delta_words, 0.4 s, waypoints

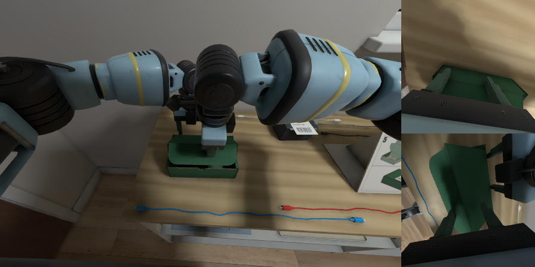R 29 307 246, 2 98 20, 4 -20 98, 58. L -28 388 357, 0 100 -6, 100 0 -3, 79. Base. Camera 453, 0 74 67, 100 0 0

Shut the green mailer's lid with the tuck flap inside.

R right 1 down 19 away 11 tipaway 0 close 1 L right 0 tipaway 0 B500499500
